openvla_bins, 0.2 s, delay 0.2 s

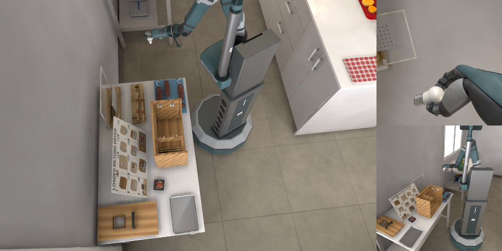R -230 -533 1640, -60 -11 79, -79 14 -59, 37, tips 16 19 124, 21 71 125, 5 71 125. Base. Camera 2426, 1 -40 -92

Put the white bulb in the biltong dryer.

128 128 128 128 128 128 58 128 128 128 128 128 128 128 128 128 129 128 152
